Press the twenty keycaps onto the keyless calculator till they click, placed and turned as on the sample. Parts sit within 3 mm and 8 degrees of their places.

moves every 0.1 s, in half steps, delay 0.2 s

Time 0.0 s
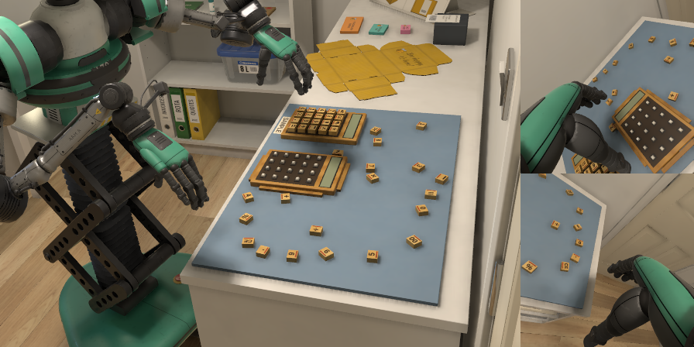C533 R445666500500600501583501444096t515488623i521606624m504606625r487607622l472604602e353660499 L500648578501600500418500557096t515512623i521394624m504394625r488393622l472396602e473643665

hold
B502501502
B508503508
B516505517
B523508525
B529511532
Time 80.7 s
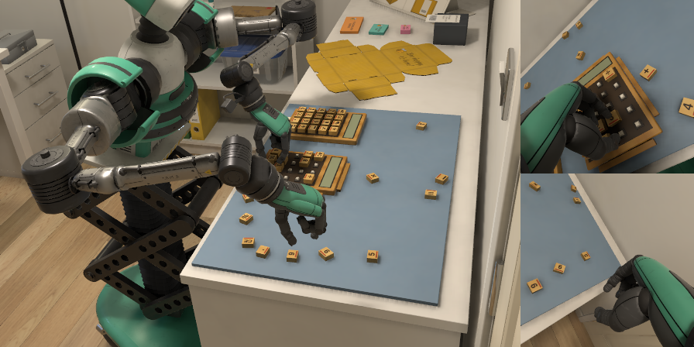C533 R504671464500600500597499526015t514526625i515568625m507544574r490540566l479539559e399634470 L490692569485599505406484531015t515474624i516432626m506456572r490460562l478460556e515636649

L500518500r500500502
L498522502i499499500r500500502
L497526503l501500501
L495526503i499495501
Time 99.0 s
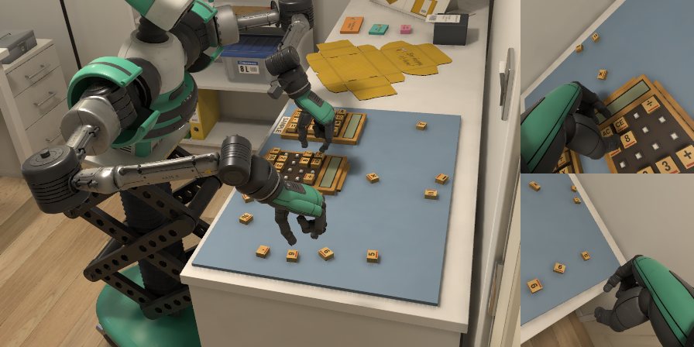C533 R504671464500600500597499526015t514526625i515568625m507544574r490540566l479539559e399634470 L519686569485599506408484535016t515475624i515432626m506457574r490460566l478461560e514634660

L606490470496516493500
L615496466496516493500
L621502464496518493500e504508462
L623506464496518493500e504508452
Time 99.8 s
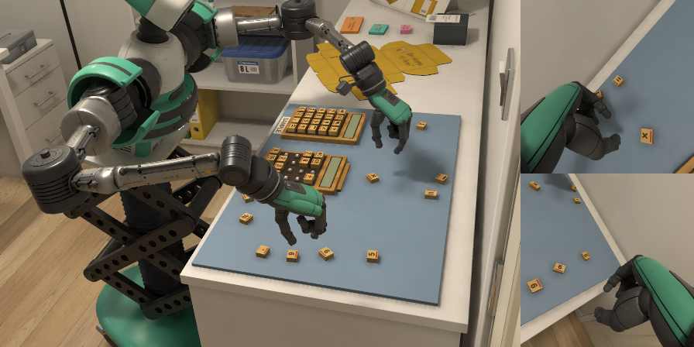C533 R504671464500600500597500526015t514526625i515568625m507544574r490540566l479539559e399634470 L563684556494600504418492556016t515475624i515432626m506457574r490460566l478461560e515636647

L579532476496512493500
L561534480497510495500
L540538487497508495500
L525536492497506497500
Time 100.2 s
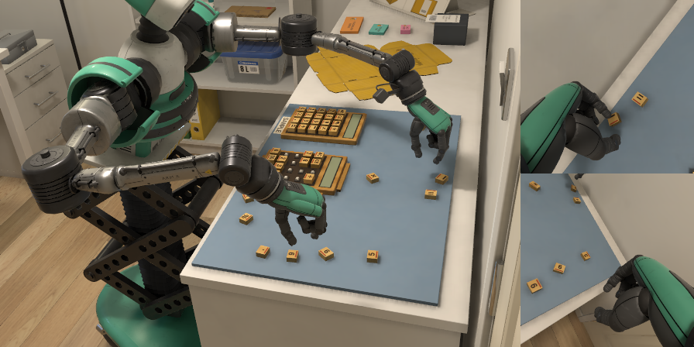C533 R504671464500600500597500526015t514526625i515568625m507544574r490540566l479539559e399634470 L584689550498600502424497565016t515475624i515432626m506457574r490460566l478461560e513641631

L512524497
L504510499
L500502500500500498500
hold
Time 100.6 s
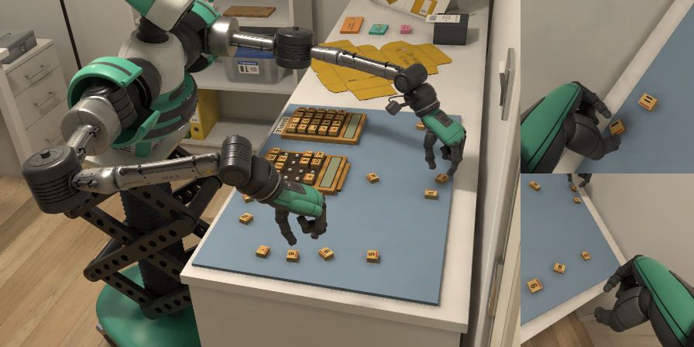C533 R504671464500600500597500526015t514526625i515568625m507544574r490540566l479539559e399634470 L590695548499600500427499568016t515475624i515432626m506457574r490460566l478461560e510644620

hold
L502510502
L502522502
L500526500
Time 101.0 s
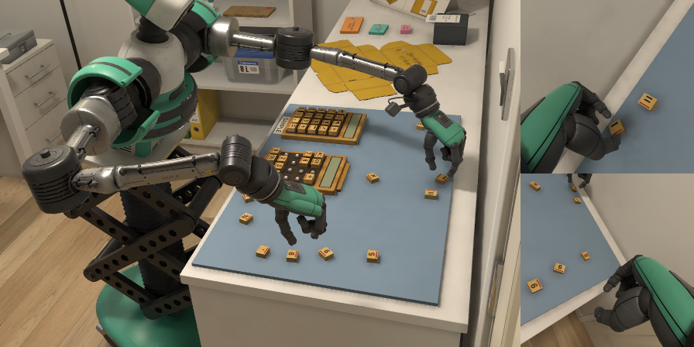C533 R504671464500600500597499526015t514526625i515568625m507544574r490540566l479539559e399634470 L590696548500600500427500568016t515475624i515432626m506457574r490460566l478461560e510644621

L500520500t500498500i500504500
L500510500t500496500i500506500
Lt500496500i500506500
Lt500496500i500506500
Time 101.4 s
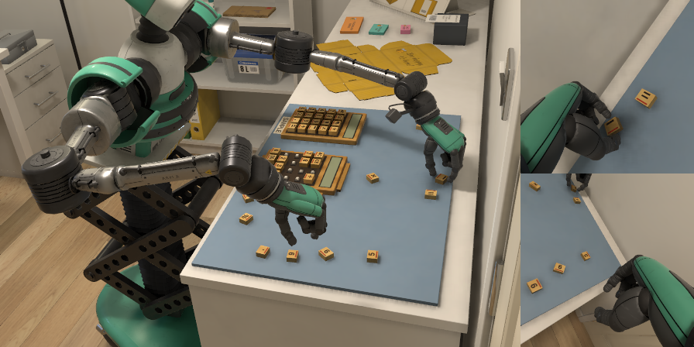C533 R504671464500600500597500526015t514526625i515568625m507544574r490540566l479539559e399634470 L591700548500600500427500568016t515475624i515432626m506457574r490460566l478461560e509646619

L498500500t500496500i501506500
Lt500499500i500503499
Lt500495498i501507497m500500499r500500499l501500499
L500500500498500500500t501489497i502512496m500500497r500500497l501500497
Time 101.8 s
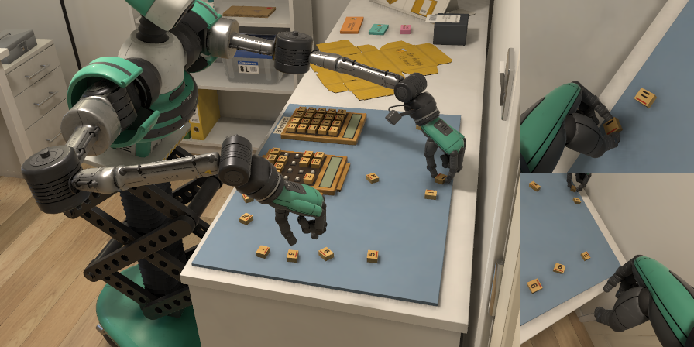C533 R504671464500600500597499526015t514526625i515568625m507544574r490540566l479539559e399634470 L590701548500600500427500568009t515472624i515438626m506457574r490460566l478461560e509647619

L500500500t501485496i502514495
Li502513496m500500497r500500497l501499497
L498496500t501485496m500500497r500500497l501499497
L490482500502498500500m500500497
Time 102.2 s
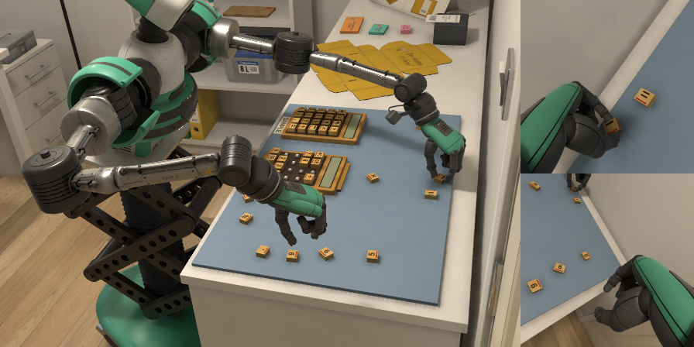C533 R504671464500600500597499526015t514526625i515568625m507544574r490540566l479539559e399634470 L591701548500600499427500568008t515471624i516440625m506456572r490460563l479461557e509647620

L480466502502494502500i502514495m500500497r500500497l500500498
L460460505503492503500t502486496m500500497r500499497l500500498e521476559
L440464507503490505500e521472567
L420470510503490505500m500500497r500499498l500499498e518474570
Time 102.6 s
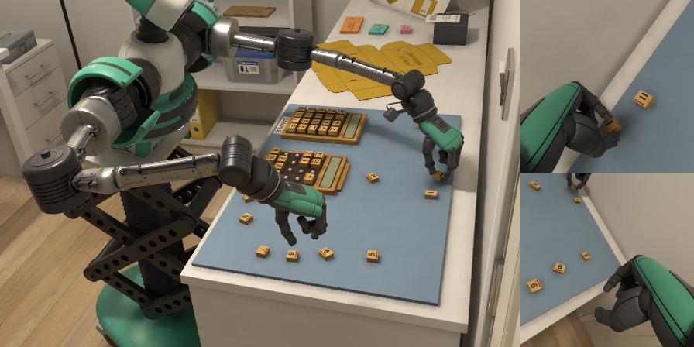C533 R504671464500600501597499526015t514526625i515568625m507544574r490540566l479539559e399634470 L588698548500600500426499567008t515471624i516440625m506456569r490460560l479460554e511646624

L406474509503488505500e513476565
L392476510506486507500m500500497r500499498e508476556
L380482513506486509500e505478548
L374484512504484509500m500499498r500499499l500499499e503480538
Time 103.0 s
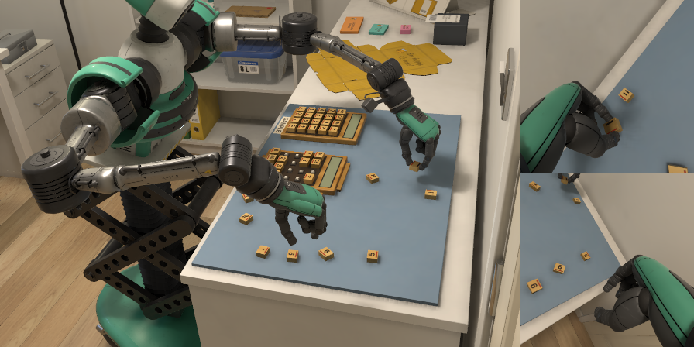C533 R504671464500600501597499526015t514526625i515568625m507544574r490540566l479539559e399634470 L573691550497600502421496561008t515471624i516440625m506456566r490459558l478460552e515640638

L368488514504484509500e500482527
L365492512507484511500e499488515
L367494512507484511500r499499499e499490504
L372500513507484511500e501494496
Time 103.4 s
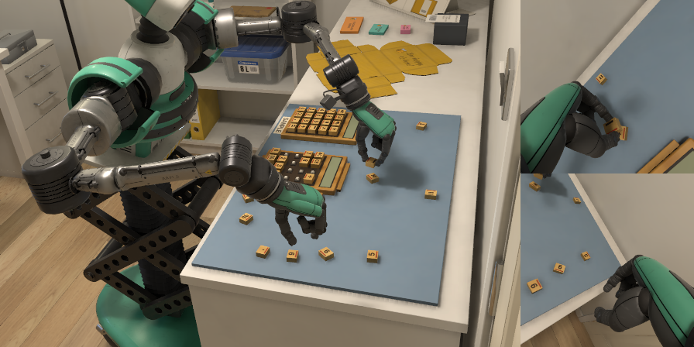C533 R504671464500600501597500526015t514526625i515568625m507544574r490540566l479539559e399635470 L547689553491599505415490551008t515471624i516440625m506455563r490458556l478459551e515636647

L379504511504486509500e500496490
L392510510504488509500e500502484
L403510508504488509500e499502480
L420514508504490509500
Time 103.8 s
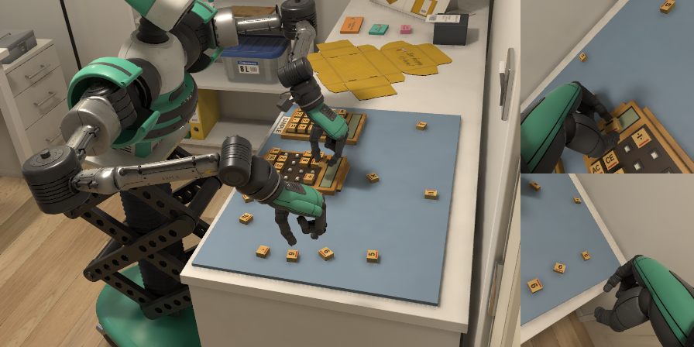C533 R504671464500600501597500526015t514526625i515568625m507544574r490540566l479539559e399635470 L520689556484599507410483541008t515471624i516440625m506455563r490457556l478458551e515635648

L439514503503492505500
L460518503503492505500
L474518502
L488510503
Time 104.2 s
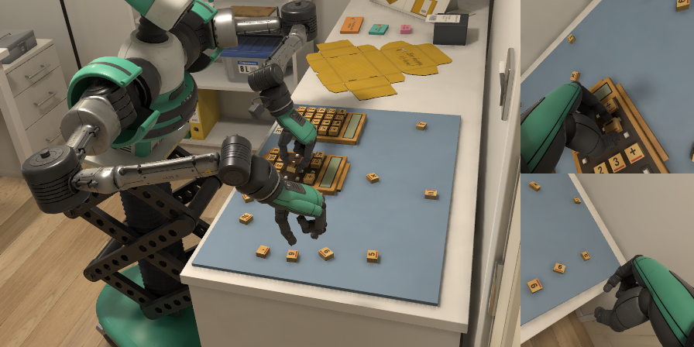C533 R504671464500600500597499526015t514526625i515568625m507544574r490540566l479539559e399634470 L503691557479598507408478534008t515471624i516440625m506455563r490457556l478458551e515636644

L496504501
hold
hold
L504502499498498502500
L506506499498496502500t501489497i502510497
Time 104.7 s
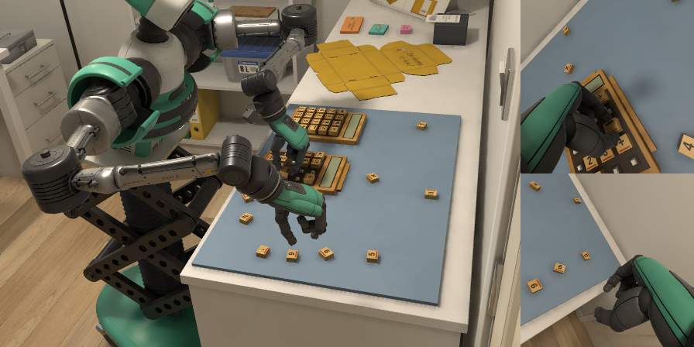C533 R504671464500600500597499526015t514526625i515568625m507544574r490540566l479539559e399634470 L499694557477597508408476532008t515471624i516440625m506455563r490457556l478458551e515637642

L504506501t500496499i500503499
L500504500t500501500i500499500
L500502500i500499500
Lt500502500i500499500
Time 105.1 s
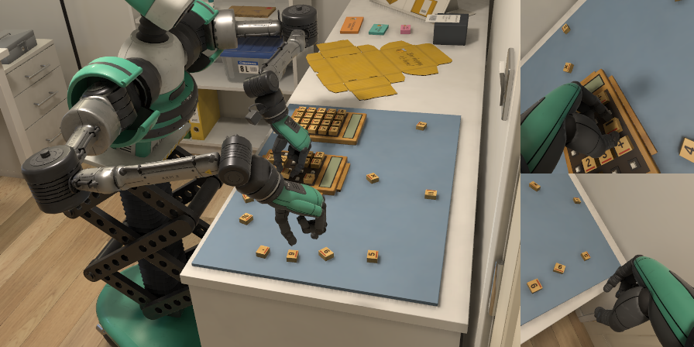C533 R504671464500600500597499526015t514526625i515568625m507544574r490540566l479539559e399634470 L500695557476597507408475530009t515471624i516440626m506455563r490457556l478458551e515638643

Lt500502500i499498500
Lt500504500i499497500
L496496501i499497500m500500501r500500501
L493494504500500498500t500501500i500496500m500499503r500503503l500500503
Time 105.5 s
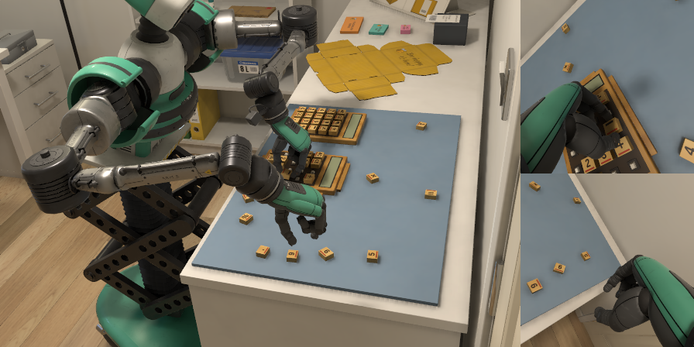C533 R504671464500600500597499526015t514526625i515568625m507544574r490540566l479539559e399634470 L500695557476597507408475530012t515473624i515437626m506455563r490457556l478458551e515638643

L491486504499500496500t500499500m500501507r500502506l500501504
L491482504499500494500m500501504r500501504l501502506
L482482504499502494500m500501507r500500503l501501503
L477488507498502492500r500500502
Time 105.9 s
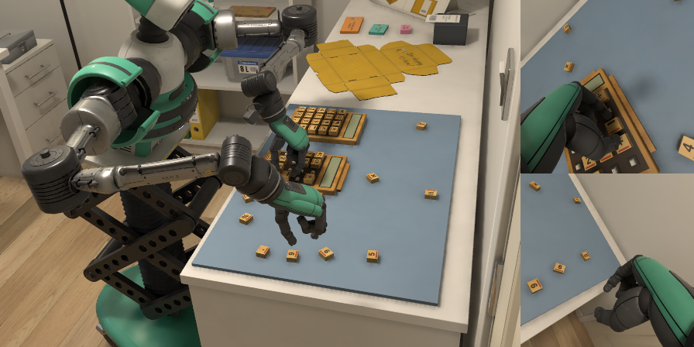C533 R504671464500600500597499526015t514526625i515568625m507544574r490540566l479539559e399634470 L499694558478597507408477530016t515475624i515433626m506455566r490460559l478459553e515638643

L477494507m500501504r500500502l500500502e499488494
L481500506499500496500m500500502r500500502
L488504503r500500502
L496510501r500500502
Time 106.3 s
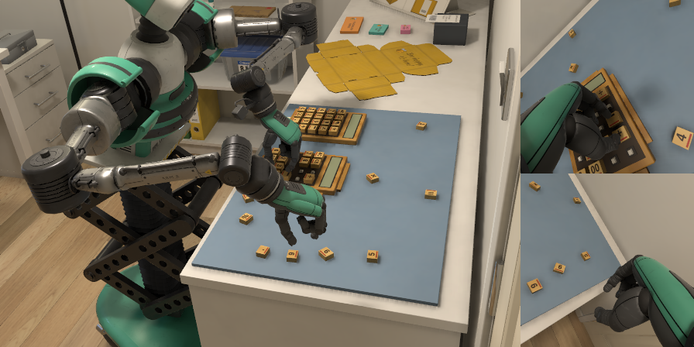C533 R504671464500600500597499526015t514526625i515568625m507544574r490540566l479539559e399634470 L495692559482598506407481531015t515475624i515432626m506456573r490460562l478460557e515636642

L500516500r500500502l501500501
L500520500
L498522500l501501501
L497526503
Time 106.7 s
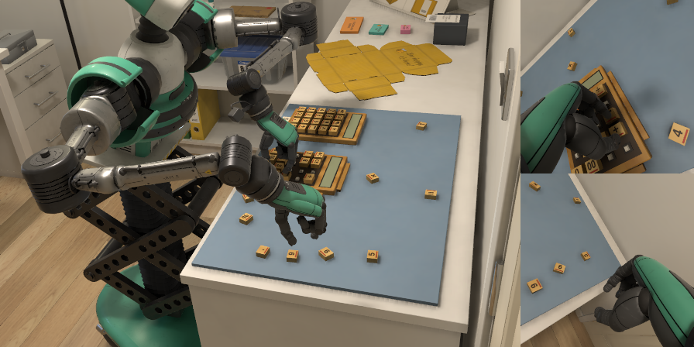C533 R504671464500600500597499526015t514526625i515568625m507544574r490540566l479539559e399634470 L494693559483598505407483531015t515475624i515433625m507456574r490460565l478460559e515636641

L495526503i499496501
L493522504i499494501
L493508504i499493502
L493492504i499492502
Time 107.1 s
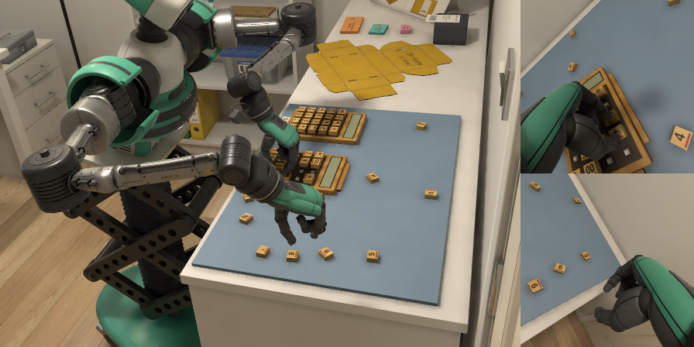C533 R504671464500600500597499526015t514526625i515568625m507544574r490540566l479539559e399634470 L495694559485599504406485531013t515475624i515437624m507456574r490460566l479461560e515637642

L498478502i499493502
L504470499
L504478499i500501500
Li501503499
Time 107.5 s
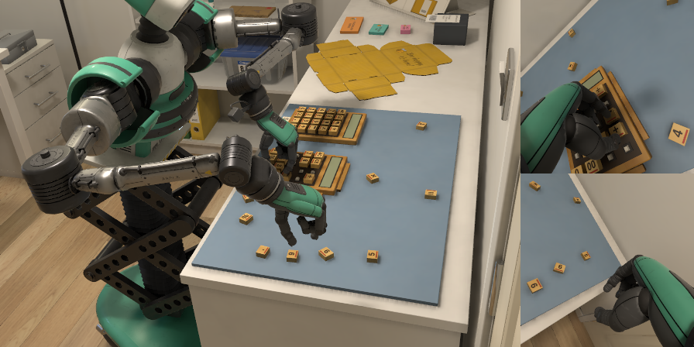C533 R504671464500600500597500526015t514526625i515568625m507544574r490540566l479539559e399634470 L494692559484598505407483531017t515475624i515430626m507456574r490460566l479461560e515636642

hold
hold
L516484498500510498500t500503500i500498500
L534468498497522497500
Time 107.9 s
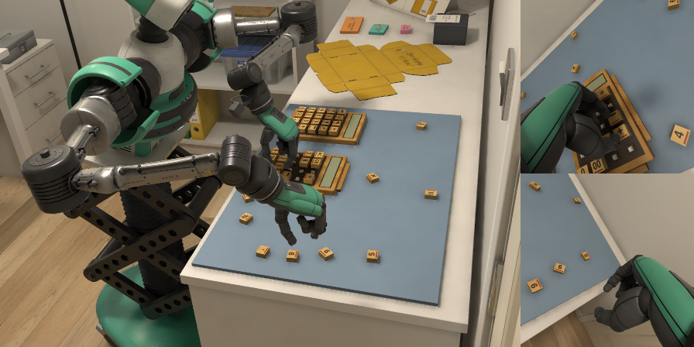C533 R504671464500600500597499526015t514526625i515568625m507544574r490540566l479539559e399634470 L495690559483598505407482531016t515475624i515432625m507456574r490460566l479461560e515635642

L565466496497532495500t500502500e500480545
L589476494496540493500
L613486493494546491500
L625496492492552492500
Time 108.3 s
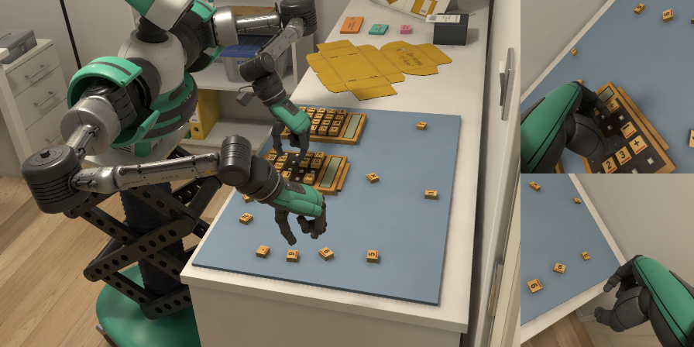C533 R504671464501600500597499526015t514526625i515568625m507544574r490540566l479539559e399634470 L504684558487599507413485547019t515477624i515430625m507456574r490460566l479461560e515632647

L632508493492554492500
L630520493492552492500e497524525
L617532492490548492500e500526510
L597542494490542494500
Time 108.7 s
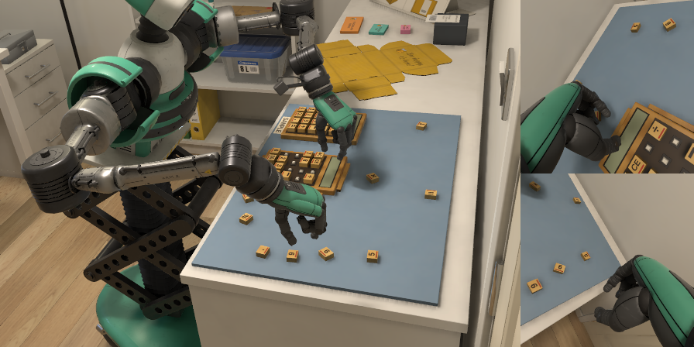C533 R504671464500600500597499526015t514526625i515568625m507544574r490540566l479539559e399634470 L531684556495600506436492576019t515477624i515429625m507456574r490460566l479461560e515635657

L569552497493532495500
L542552497493524497500
L518536498
hold
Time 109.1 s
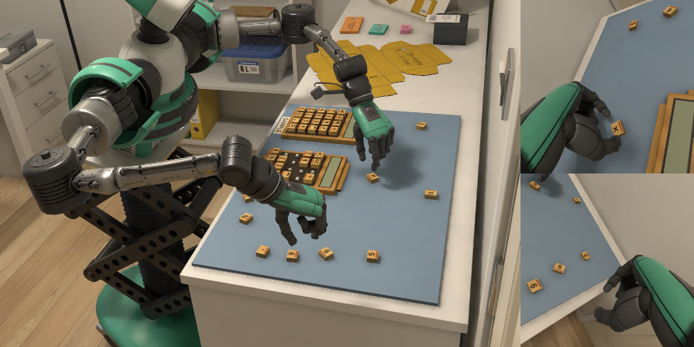C533 R504671464500600500597499526015t514526625i515568625m507544574r490540566l479539559e399635470 L549693555499600501459499591019t515477624i515429625m507456574r490460566l479461560e515641657

hold
hold
L498512500
L498524500502502500500
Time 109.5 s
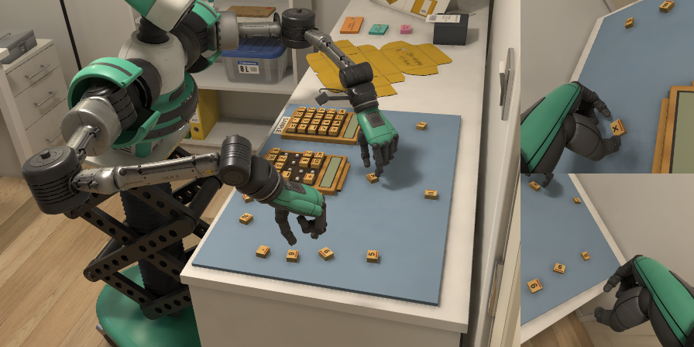C533 R504671464500600500597499526015t514526625i515568625m507544574r490540566l479539559e399635470 L551696555500600500462500592019t515477624i515429625m507456574r490460566l479461560e515644657

L498526500
L500520500t500497500i499502500
L500512500t500495500i499504500
Li500505500
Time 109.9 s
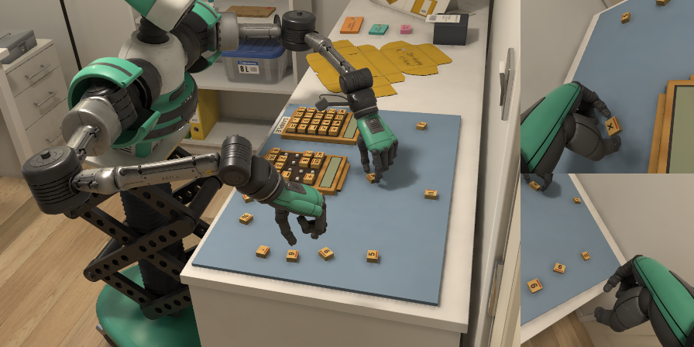C533 R504671464500600500597500526015t514526625i515568625m507544574r490540566l479539559e399635470 L551700555500600501462499593019t515477624i515429625m507456574r490460566l479461560e514646656

Lt500496500i500505500
Lt500496500i500505500
Li500505500
Lt500496499i501505499
Lt501491498i502510497m500500497r500500498l500500498
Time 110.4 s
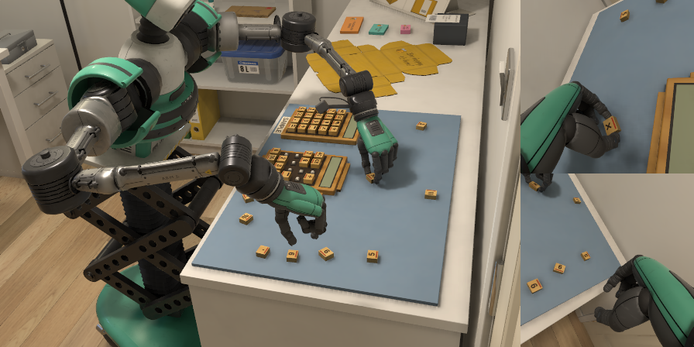C533 R504671464500600500597499526015t514526625i515568625m507544574r490540566l479539559e399635470 L551701555500600500463500593012t515472624i515434626m507456574r490460566l479461560e514647656

Lt501486496i502514495r500500497l501500497
Lm500500497
L496494501t501484496i502514496m500500497r500500497l501499497
L482470500500510500500m500500497r500500497
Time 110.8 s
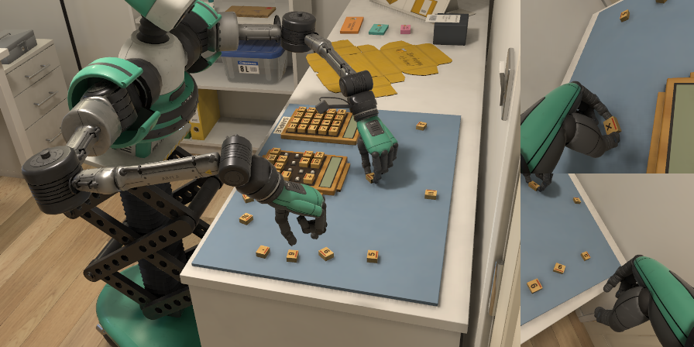C533 R504671464500600500597499526015t514526625i515568625m507544574r490540566l479539559e399635470 L551701555500600500463499593010t515472624i515437625m507456571r490460564l479461557e514647656

L461444501500522500500m500500497l500500498
L428440500502534500500m500500497r500500497l500500498e500474516
L400454500502544502500e498478517
L381470500502550502500t502486496m500500497r500499497l500499498
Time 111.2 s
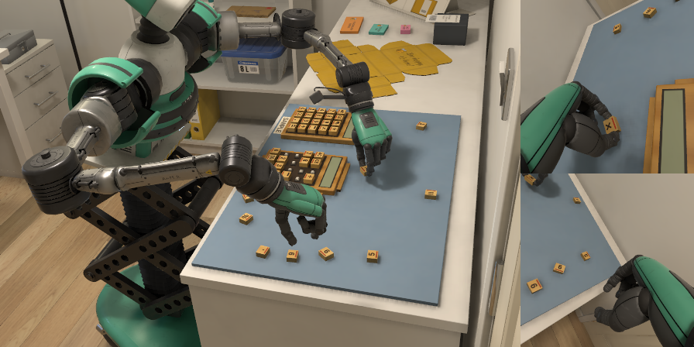C533 R504671464500600500597500526015t514526625i515568625m507544574r490540566l479539559e399635470 L545694555500600501472500596010t515471624i515436626m507456568r490460561l479460555e514645658

L373484502502552502500
L378504503504552501500m500500497l500499498
L392516502504548501500e502508491
L420526500502538502500m500499498r500499499l500499499
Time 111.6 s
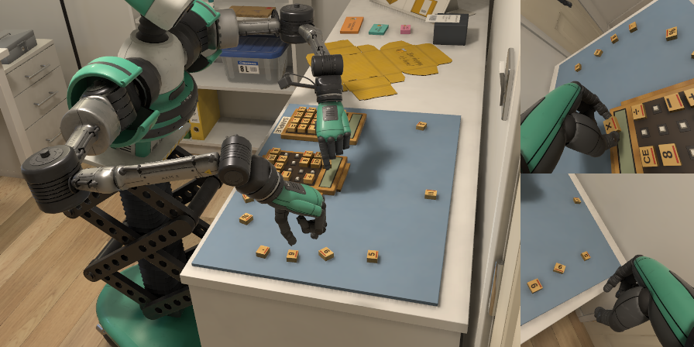C533 R504671464500600500597500526015t514526625i515568625m507544574r490540566l479539559e399634470 L520689555501600502508498600010t515471624i515436626m507456565r490459558l478459553e514643661

L449530499502526502500
L475522499500514502500
Lr500499499
L498500500
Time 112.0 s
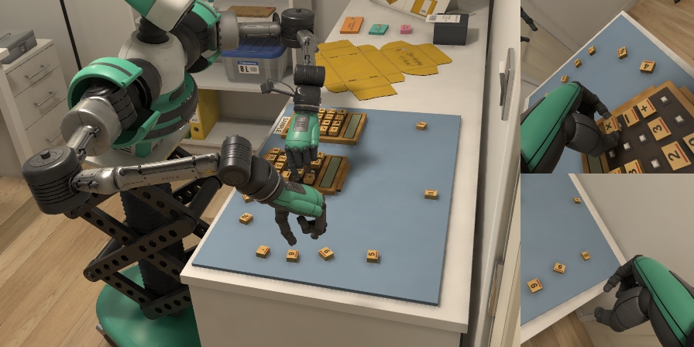C533 R504671464500600500597499526015t514526625i515568625m507544574r490540566l479539559e399635470 L506694555502600504531495595010t515471624i515436626m507455562r490458557l478458551e514645659

hold
L500500500
L502504500502498500500
L502508500t501489497i502511497
L502508500t500496499i500504499
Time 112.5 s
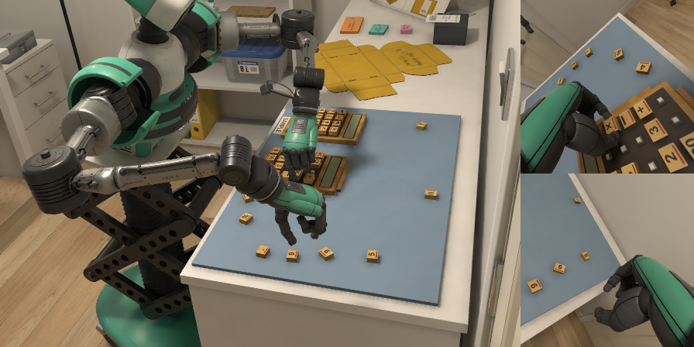C533 R504671464500600500597499526015t514526625i515568625m507544574r490540566l479539559e399635470 L505695555502600504532496595010t515471624i515436626m507455562r490458556l478458551e514646659

L500506500t500501500i500499500
Lt500501500i500499500
Lt500502500i500498500
Lt500502500i500498500
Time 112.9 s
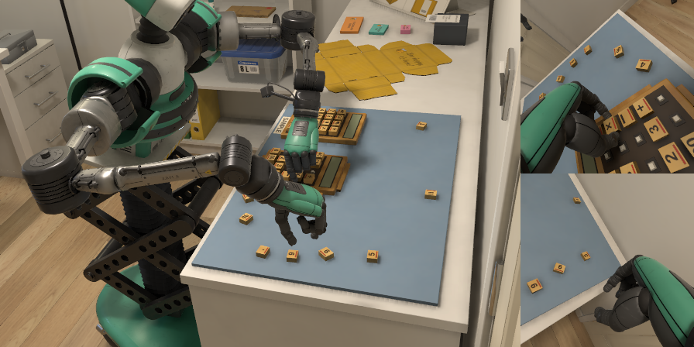C533 R504671464500600500597499526015t514526625i515568625m507544574r490540566l479539559e399635470 L506696555502600505532495595012t515472624i515435626m507455562r490458556l478458551e514646658

L500498500t500504500i500496500m500501502r500501501l500501501
L500488500502500500500m500501506r500503503l500500503
L500478502506500499500m500500507r500502506l501502505
L504476509512500497500m500500506l500501503
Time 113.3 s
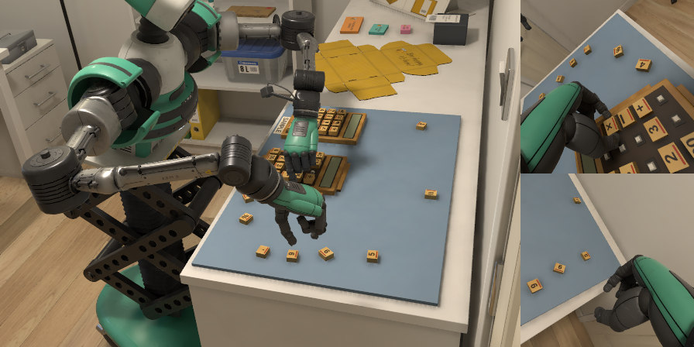C533 R504671464500600500597499526015t514526625i515568625m507544574r490540566l479539559e399635470 L506696555502600505532495595015t515474625i515432626m507455563r490458556l478458551e514646658

L506482519515500495500m499500506l501502504
L508490525513500495500m499500502r500500502l501501504
L507498523511500495500m500500502r500500502l501501503
L505504513m500500502r500500502l500500502
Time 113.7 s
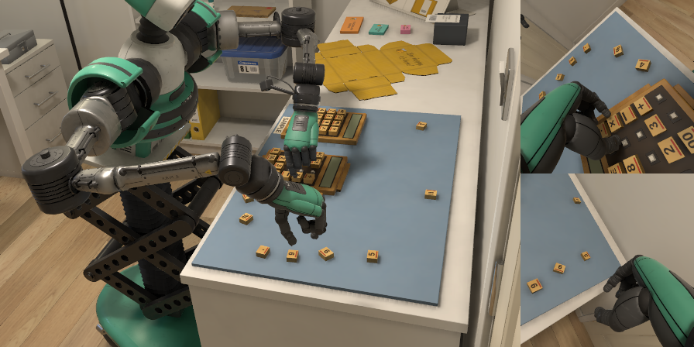C533 R504671464500600500597499526015t514526625i515568625m507544574r490540566l479539559e399635470 L506692557504599512532488594019t515476625i515430626m507456571r490460562l478460556e515643657

L501508504m500500502r500500502
L500512500m500500502r500500502
L498518500i500501500
L498524502
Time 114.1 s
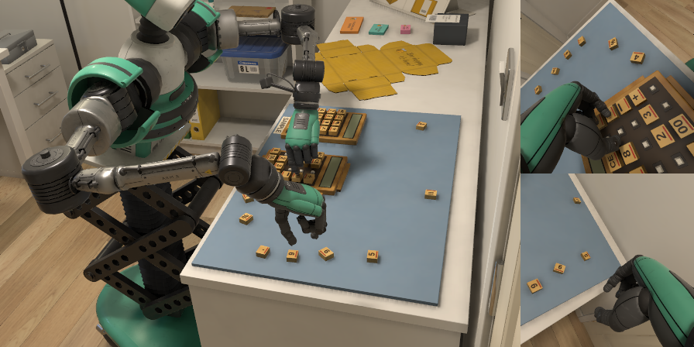C533 R504671464500600500597499526015t514526625i515568625m507544574r490540566l479539559e399635470 L507693561506598517531482593018t515476625i515430626m506456573r490460564l479461559e515642657

L501528504i499498500
L501528506
L501524506i499495501
L502508508i499493502
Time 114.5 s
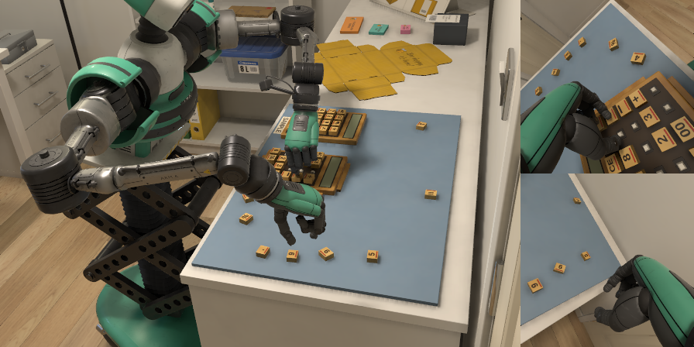C533 R504671464501600500597499526015t514526625i515568625m507544574r490540566l479539559e399635470 L507694560506599515531484594016t515476625i516434624m506456574r490460566l479461559e515643657

L504492507i499492503e502486498
L501478504i499492502
L499472496
L497478495i500501500
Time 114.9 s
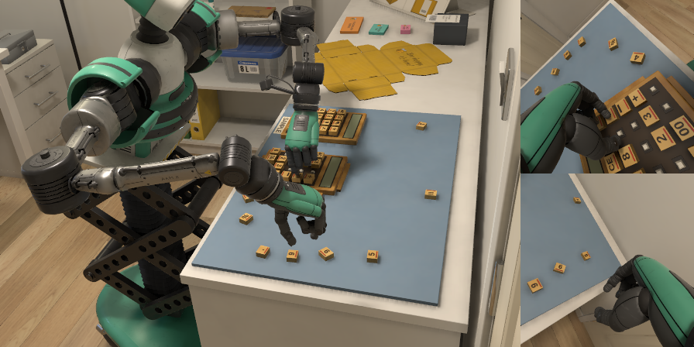C533 R504671464500600500597500526015t514526625i515568625m507544574r490540566l479539559e399635470 L507693560505599516531483594018t515476625i515431625m506456574r490460566l479461559e515642658

Li501504500
Li501504499
hold
L502498502t500499500i500502500
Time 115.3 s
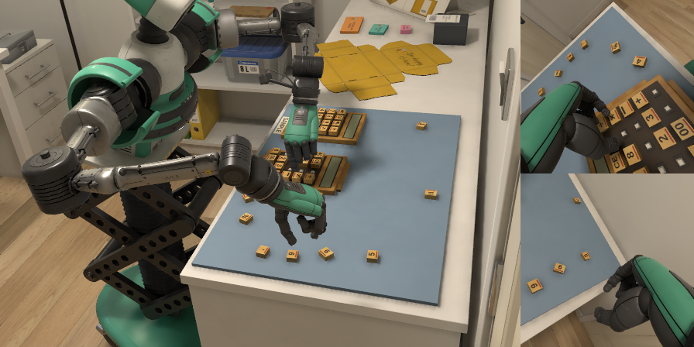C533 R504671464501600500597499526015t514526625i515568625m507544574r490540566l479539559e399635470 L507689560506598517531482593019t515477625i515428626m506456574r490460566l479461559e515640657

L507490505500494500500i500501500
L517480511498486500500
L533478521498480500500t500499500
L548480530496476501500
